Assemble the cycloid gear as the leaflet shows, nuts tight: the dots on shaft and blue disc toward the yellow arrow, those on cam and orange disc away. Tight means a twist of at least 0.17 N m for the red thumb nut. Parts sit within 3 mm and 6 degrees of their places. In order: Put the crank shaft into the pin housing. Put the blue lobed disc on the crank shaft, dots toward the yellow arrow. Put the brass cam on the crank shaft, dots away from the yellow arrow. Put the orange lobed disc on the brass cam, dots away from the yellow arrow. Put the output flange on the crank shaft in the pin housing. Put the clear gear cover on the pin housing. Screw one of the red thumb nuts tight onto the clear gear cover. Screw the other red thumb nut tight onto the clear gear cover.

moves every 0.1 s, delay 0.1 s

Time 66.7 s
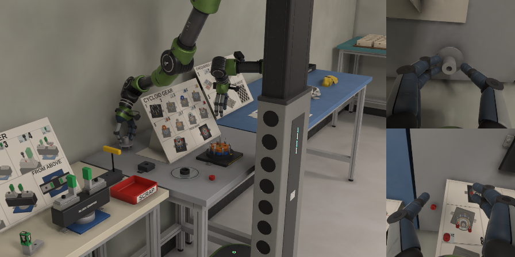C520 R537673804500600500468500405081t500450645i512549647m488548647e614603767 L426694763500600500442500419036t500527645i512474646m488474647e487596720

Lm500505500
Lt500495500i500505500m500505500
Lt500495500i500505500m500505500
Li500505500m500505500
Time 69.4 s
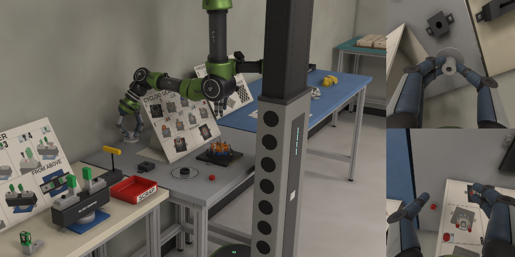C520 R536673804500600500468500405081t500450645i512549647m488548647e614603767 L440671719500600500407500463017t500517645i512483646m488483647e528609677

L581506483500538500500
L582506489500539500500
L582503497501539500500
L580499503501538500500
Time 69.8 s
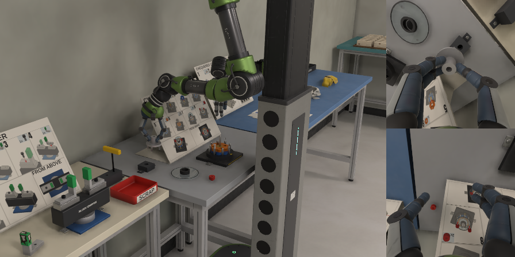C520 R537673804499600500468500405081t500450645i512549647m488548647e614603767 L465673712500600500400500504017t500517645i512483646m488483647e549601660

L573495509501534500500
L563492513501530499500
L556490516500526499500
L551486520500524499500
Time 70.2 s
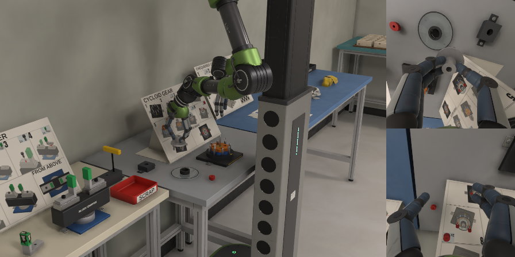C520 R537673804499600500468500405081t500450645i512549647m488548647e614603767 L489672714499600500409499542017t500517645i512483646m488483647e547591636

L549484524500523499500
L549480530501524499500
L554476537500525499500
L559473543500526499500
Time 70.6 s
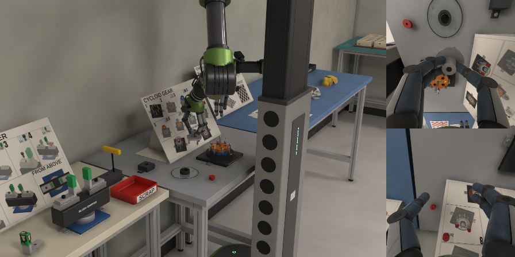C520 R537673804500600500468500405081t500450645i512549647m488548647e614603767 L505668720499600500424499565017t500517645i512483646m488483647e519590626

L560475545500524499500
L556482542500521499500
L544494533500516499500
L531508523500511499500
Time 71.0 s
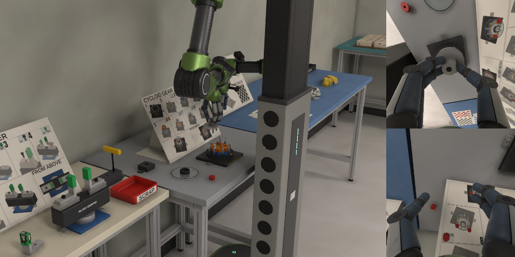C520 R536673804500600500468500405081t500450645i512549647m488548647e614603767 L523660734500600501444499583017t500517645i512483646m488483647e500596639

L518523512
L509531505
L503530501
L500523500500500500500
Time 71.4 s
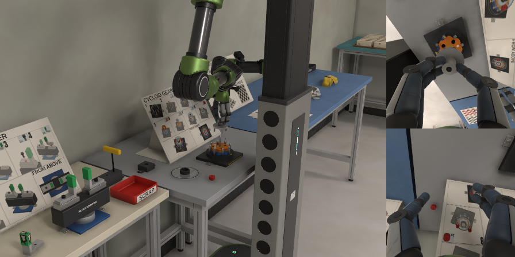C520 R537673804499600500468500405081t500450645i512549647m488548647e614603767 L531665739500600500453500588017t500517645i512483646m488483647e500600647

L500514500
L500507500
hold
hold
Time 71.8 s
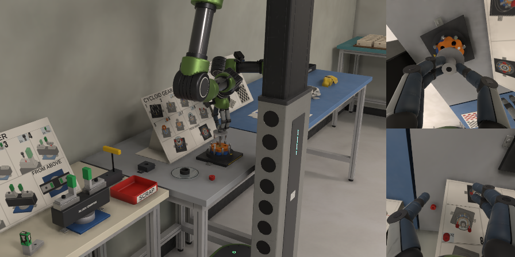C520 R537673804500600500468500405081t500450645i512549647m488548647e614603767 L531671739500600500453500588017t500517645i512483646m488483647e500601648

Lt500491497m500510496
hold
hold
L500501500498500498500
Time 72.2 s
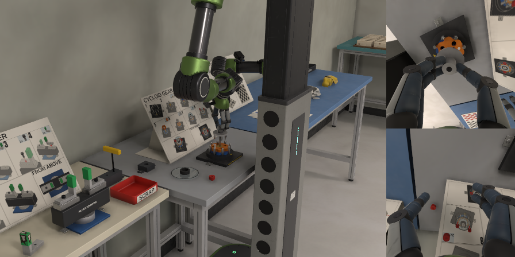C520 R537673804500600500468500405081t500450645i512549647m488548647e614603767 L531671739500600500453500588017t500517645i512483646m488483646e500601648

L499502500497500497500
L499503500
L500503500498500499500
L500504499
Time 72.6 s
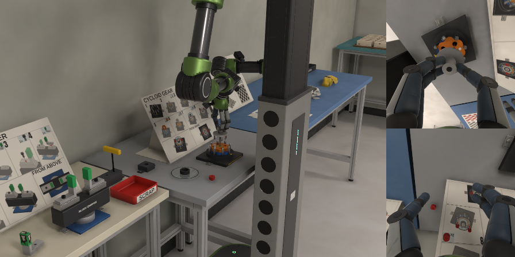C520 R537673804500600500468500405081t500450645i512549647m488548647e614603767 L530672739503600498453503588017t500517645i512483646m488484646e502601648

L501506499
L500509499
L500513500
L500515500
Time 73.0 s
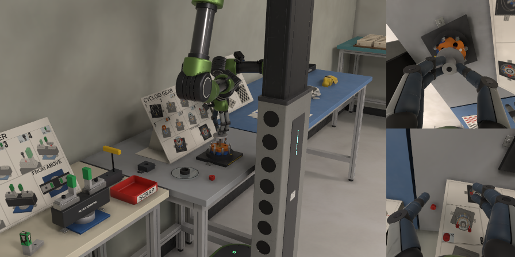C520 R537673804500600500468500405081t500450645i512549647m488548647e614603767 L530674739503600497453504588017t500517645i512483646m488484646e502601648

L501516500
L501513500
L501511500
L500509500
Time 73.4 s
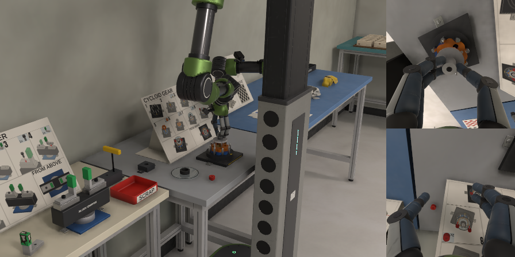C520 R537673804500600500468500405081t500450645i512549647m488548647e614603767 L530679739503600497453504588017t500517645i512483646m488484646e503602649

L500509500
L500509500
L501508500
L501508500
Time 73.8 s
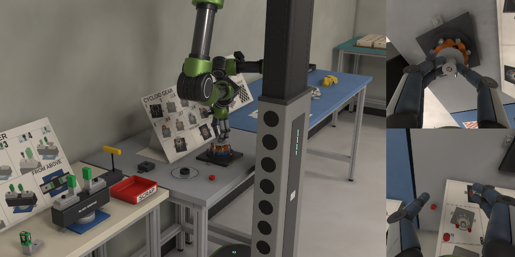C520 R537673804500600500468500405081t500450645i512549647m488548647e614603767 L530682739503600497453504588017t500517645i512483646m488483646e503602650

L500507500
L500506500
L500505499
hold
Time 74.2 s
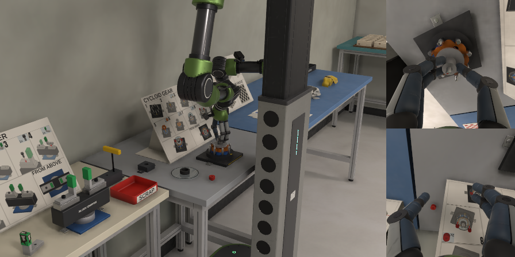C520 R537673804499600500468500405081t500450645i512549647m488548647e614603767 L531685739503600497453504588017t500517645i512483646m488483646e504602651

hold
L500500500
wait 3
L501500500t500493498i500506498m500507498
Lt500498499i500502499m500502499
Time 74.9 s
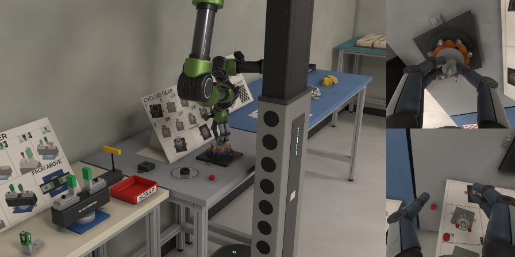C520 R537673804499600500468500405081t500450645i512549647m488548647e614603767 L530685739503600497453504588017t500517645i512483646m488483646e504602651

Lt500501500i500499500m500499500
L500500500t500502500i500498500m500498500
Lt500503500i500497500m500497500
Lt500504500i500496500m500496500
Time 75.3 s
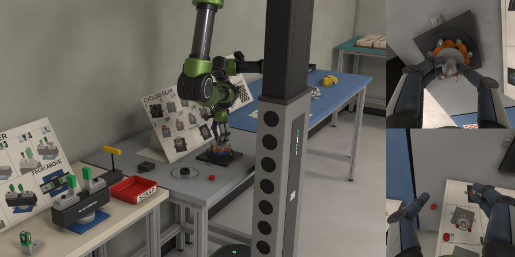C520 R537673804500600500468500405081t500450645i512549647m488548647e614603767 L531686739503600497453504588021t500519645i512481647m488481647e504602651

Li500496500m500496500
hold
Lt500502500
Li500499500m500499500
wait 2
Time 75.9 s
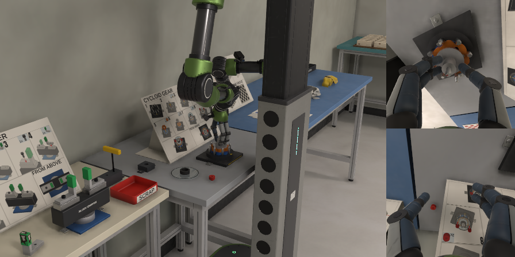C520 R537673804500600500468500405081t500450645i512549647m488548647e614603767 L530686739503600497453504588030t500524645i512477647m488477647e504602651

L500484500
L500469499t500505500i500495500m500495500
L498459497500497500500t500510500i500490500m500490500
L495460493500493500500
L484470481500481500500
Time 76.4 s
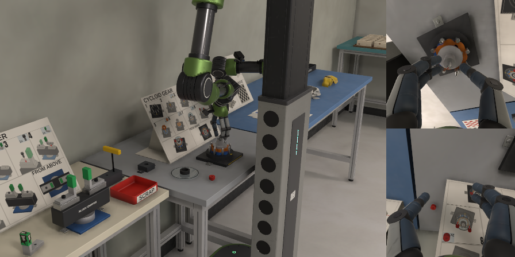C520 R537673804499600500468500405081t500450645i512549647m488548647e614603767 L530678739503600497452504588038t500528645i512473647m488473647e503601649

L473482467500469501500
L463495455500455501500
L458505450500445501500
L457511449500438502500
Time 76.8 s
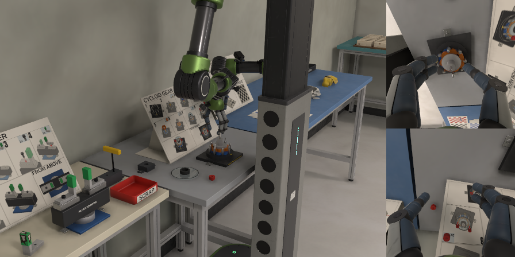C520 R537673804499600500468500405081t500450645i512549647m488548647e614603767 L523671731503600498430504571050t500534645i512467647m488467647e500598642

L457515450500435502500
L458517451499434503500
L458520452499435503500
L462523454498441502500
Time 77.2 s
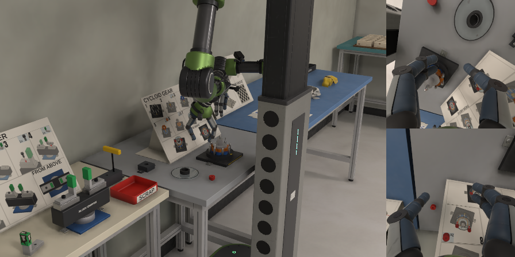C520 R537673804500600500468500405081t500450645i512549647m488548647e614603767 L509675715503600501400503509050t500534645i512467647m488467647e507594633

L465526456498448502500
L471529464499458501500
L478534474499468501500
L486535484499480501500
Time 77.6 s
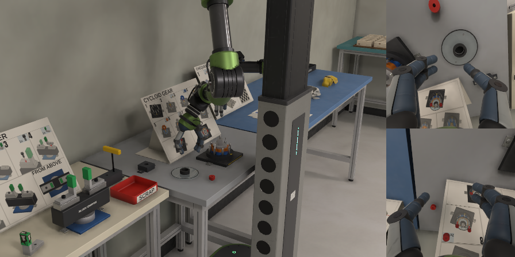C520 R537673804499600500468500405081t500450645i512549647m488548647e614603767 L497683701501600501413501450050t500534645i512467647m488467647e531593632

L493530492499489501500
L496521497
L499512499
hold
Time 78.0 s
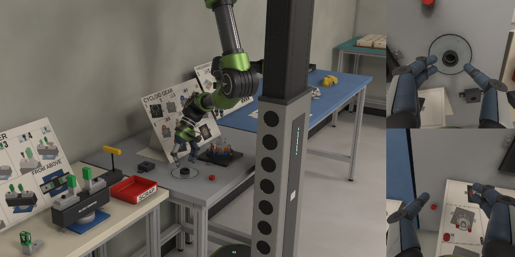C520 R537673804499600500468500405081t500450645i512549647m488548647e614603767 L494692697500600500424500436050t500534645i512467647m488467647e539596639

hold
hold
hold
hold
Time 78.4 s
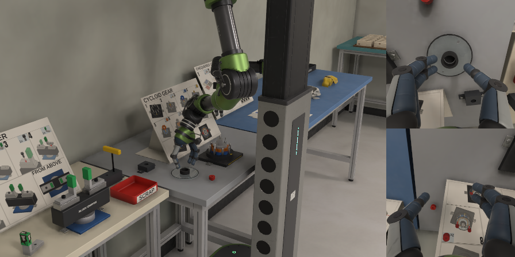C520 R537673804499600500468500405081t500450645i512549647m488548647e614603767 L494694697500600500424500435050t500534645i512467647m488467647e539596640

hold
L499500500
L499500501
hold
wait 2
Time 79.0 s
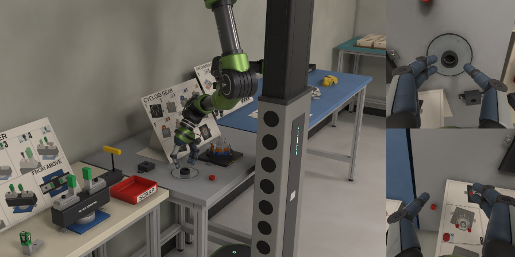C520 R537673804499600500468500405081t500450645i512549647m488548647e614603767 L493694697500600500424500435050t500534645i512467647m488467647e539597640

L500505500500501500500
L500510501
L499516501
L500517501
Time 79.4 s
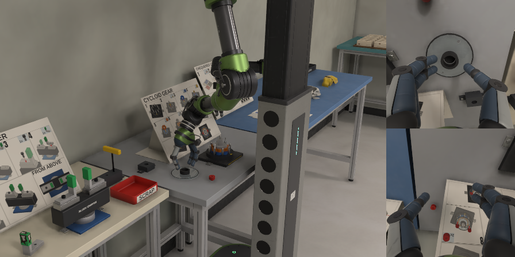C520 R537673804499600500468500405081t500450645i512549647m488548647e614603767 L493696697500600500423500436050t500534645i512467647m488467647e539597641

L500515501
L500511501
hold
hold
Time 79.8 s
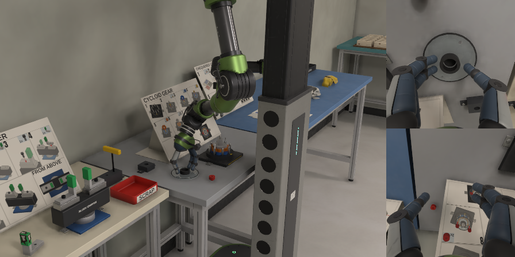C520 R537673804499600500468500405081t500450645i512549647m488548647e614603767 L493700698500600500423500436050t500534645i512467647m488467647e538598643

hold
Lt500496500i500504500m500504500
Li500505500m500505500
Lt500496500i500505500m500505500
Lt500496500i500505500m500505500
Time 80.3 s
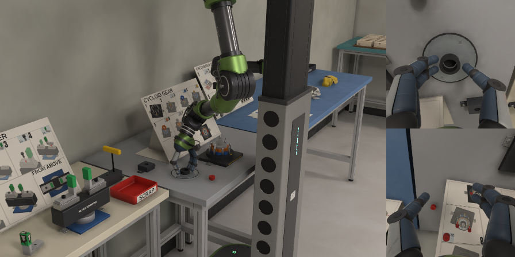C520 R537673804499600500468500405081t500450645i512549647m488548647e614603767 L493701698500600500423500436044t500531645i512470647m488470647e537598643

Lt500496500i500505500m500505500
Lt500496500i500505500m500505500
Lt500496500i500505500m500505500
Lt500501500i500501500m500505500
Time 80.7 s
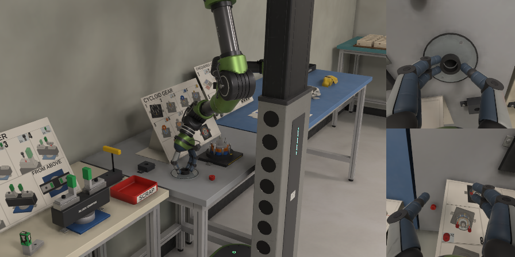C520 R537673804499600500468500405081t500450645i512549647m488548647e614603767 L493701698500600500423500436035t500527645i512475647m488476647e537598643

Lt500501500m500505500
Lt500497499i500503499m500502499
Lt500491498i500506498m500503498
Lt500490497i500507498m500504498
Lt500493499i500505499m500504499
Lt500493499i500506499m500505499
